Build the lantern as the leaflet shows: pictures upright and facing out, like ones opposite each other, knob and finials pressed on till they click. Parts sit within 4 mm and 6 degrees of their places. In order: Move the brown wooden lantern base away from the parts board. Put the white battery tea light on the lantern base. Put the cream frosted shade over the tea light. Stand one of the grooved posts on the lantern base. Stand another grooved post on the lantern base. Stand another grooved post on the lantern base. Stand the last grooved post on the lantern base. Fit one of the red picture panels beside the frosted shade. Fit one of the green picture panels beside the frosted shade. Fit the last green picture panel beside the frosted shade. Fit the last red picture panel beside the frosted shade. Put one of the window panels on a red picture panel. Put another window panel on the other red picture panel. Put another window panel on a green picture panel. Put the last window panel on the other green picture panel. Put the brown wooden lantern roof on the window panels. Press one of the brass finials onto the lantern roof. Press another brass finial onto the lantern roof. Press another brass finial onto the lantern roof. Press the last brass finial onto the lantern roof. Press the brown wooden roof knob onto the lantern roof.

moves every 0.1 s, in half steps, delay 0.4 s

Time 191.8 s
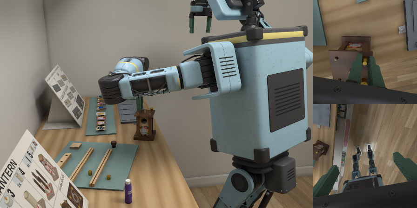C518 R557525623500600500580500560110e625506632 L482614568500600499532500595013e462567494

L500502500
L500504500
L500506500
L500508500
hold
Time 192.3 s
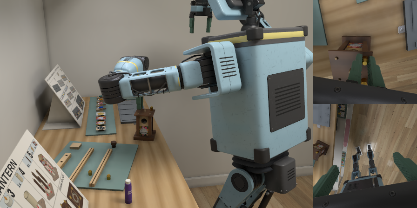C518 R558525623500600500580500560110e625506632 L482613568500600500532500595013e462566494

hold
hold
hold
L500502500500500500511
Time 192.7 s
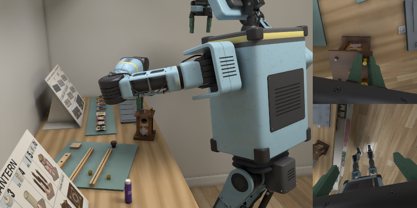C518 R558525623500600500580500560110e625506632 L482614568500600500532500595013e462567494

hold
hold
hold
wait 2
L500476500
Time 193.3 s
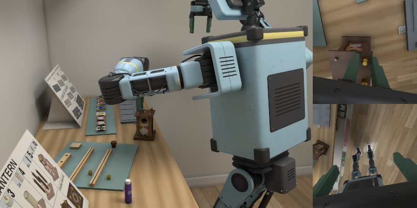C518 R558525623500600500580500560110e625506632 L482614568500600500532500595024e462567494

L498452494500500500503
L493456466
L487478433
L480504409500502500500
L478522398
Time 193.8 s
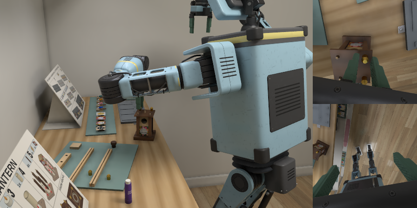C518 R557525623500600500580500560110e625506632 L482609567500600500532500595027e462565494

L478530396
L477530397500502500500
L477532397
L478532396500502500500
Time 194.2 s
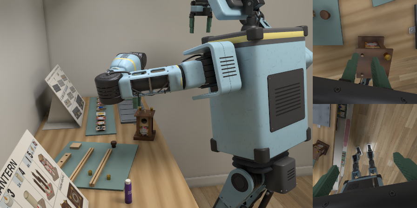C518 R557525623500600500580500560110e625506632 L478608549500600500532500595027e462562474

L479532397
L478532396499502498500
L477532397e559448420
L478532398500502500500
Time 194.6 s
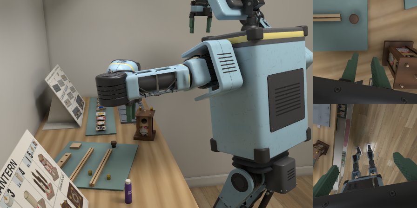C518 R558525623500600500580500560110e625506632 L473615526499600500534500594027e470554449

L478532398
L477530397500502500500
L478532396
L477532397e545468471
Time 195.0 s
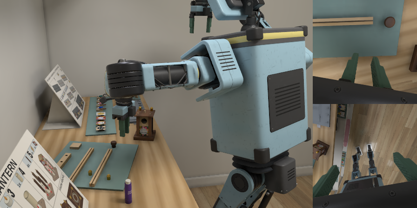C518 R557525623500600500580500560110e625506632 L468622504500600500535500594027e483542432

L478532398500502500500e541476474
L480532404e532482480
L484534428
L490532458
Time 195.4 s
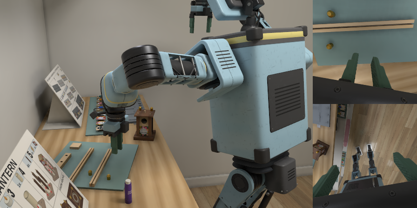C518 R558525623500600500580500560110e625506632 L463629481500600500536500593027e494533423

L495520482
L498506494
hold
hold
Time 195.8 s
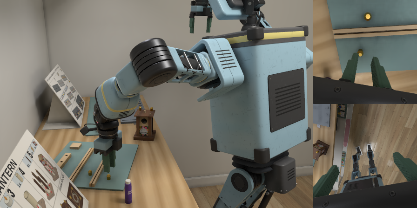C518 R558525623500600500580500560110e625506632 L460636465500600501537499593027e498530421

hold
L498504501
L498510501
L498522501
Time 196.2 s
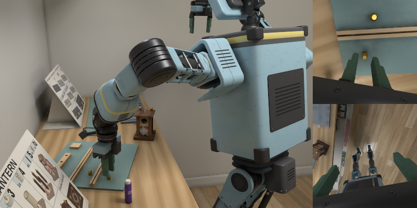C518 R558525623500600500580500560110e625506632 L460637464500600500537500593027e498531421

L498528501
L498520501
L500510500
hold
hold
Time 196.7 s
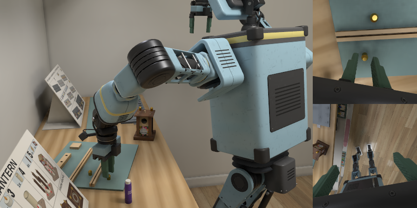C518 R558525623500600500580500560110e625506632 L459639464500600500537500593027e497532421

L500500500500500500473
hold
hold
hold
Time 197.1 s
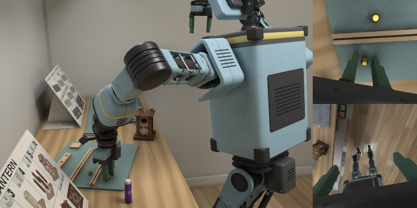C518 R558525623500600500580500560110e625506632 L459642464500600500537500593027e495533422

hold
hold
hold
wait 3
L500482500
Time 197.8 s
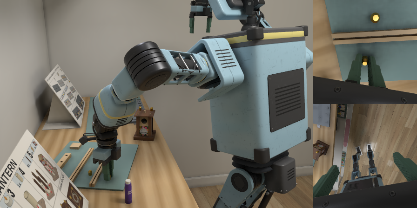C518 R558525623500600500580500560110e625506632 L459642464500600500537500593013e495533422

L501466504
L512458528
L525458556500498500500
L531460576e493508505
L533464586500496500500e482520510
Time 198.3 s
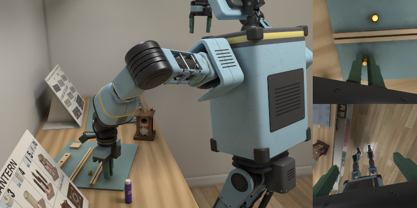C518 R557525623500600500580500560110e625506632 L459640464500600500537500593012e496532422

L536466590500496500500e471524515
L536464590500496500500
L535466588499494498500
L535468588
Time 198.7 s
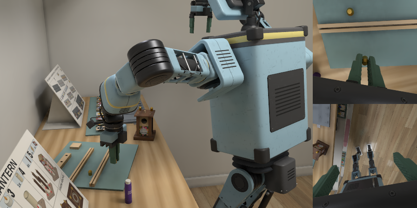C518 R558525623500600500580500560110e625506632 L465631477500600500536500593012e496531422

L536468590500496500500
L536466590500494500500
L537466589502494499500
L536466590502496499500
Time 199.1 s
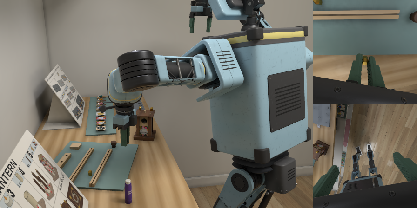C518 R558525623500600500580500560110e625506632 L472623497500600499532501595012e489537427

L536466590500496500500
L536468590500496500500
L536468590500496500500e456540609
L536466590500496500500
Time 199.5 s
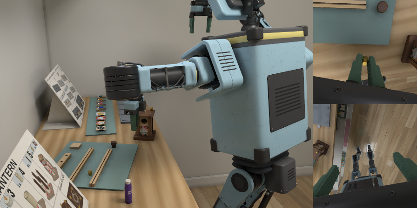C518 R558525623500600500580500560110e625506632 L481615519500600500528500596012e474550443

L535468588500496500500
L532476580500496500500
L522498556
L512516528
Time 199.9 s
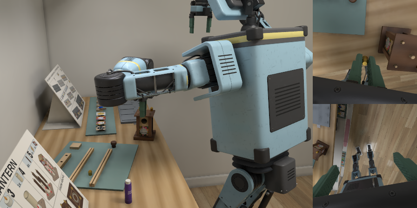C518 R557525623500600500580500560110e625506632 L488609537500600500525500597012e465558460

L505516511
hold
L500502500
hold
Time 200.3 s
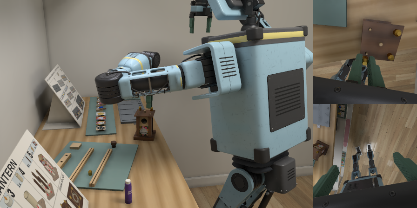C518 R558525623500600500580500560110e625506632 L494606551500600499523501597012e462563482

hold
L499508498
L499518498
L500518500
L500514500
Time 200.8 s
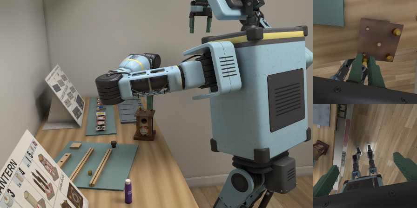C518 R558525623500600500580500560110e625506632 L494607552500600500523500597012e462564483

L500512500
L500510500
L500510500501500502500
L500510500
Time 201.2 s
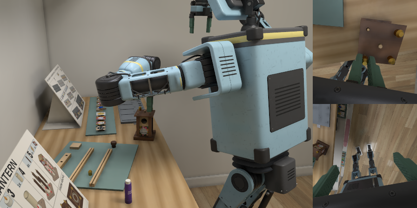C518 R557525623500600500580500560110e625506632 L494610552500600500523500597012e462565483

hold
hold
hold
L500504500
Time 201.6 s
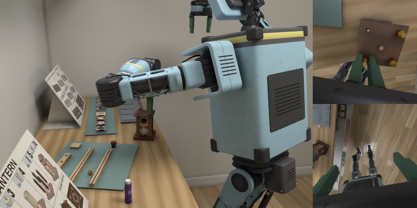C518 R558525623500600500580500560110e625506632 L494613552500600500523500597012e462566482

L500508500
L500510500
L500514500
L500518500
L500520500
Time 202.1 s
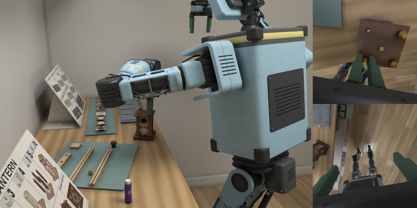C518 R558525623500600500580500560110e625506632 L494613552499600500523500597012e462566482

hold
hold
L499514498
L499508498
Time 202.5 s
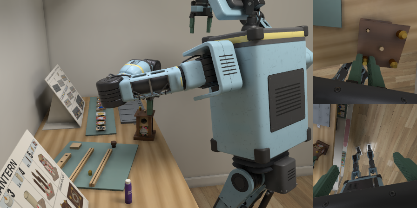C518 R558525623500600500580500560110e625506632 L494614552499600501523500597012e462567482

L499502498
L500500497
L502496499
L500494500
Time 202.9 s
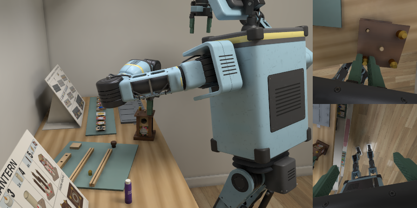C518 R558525623500600500580500560110e625506632 L494614552499600500523500597012e462567482

L500494500
hold
hold
hold
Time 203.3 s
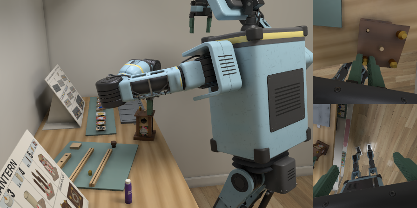C518 R558525623500600500580500560110e625506632 L494613552499600500523500597012e462567482

L500502500
L500506500
L500508500
L500506500
hold
L500504500
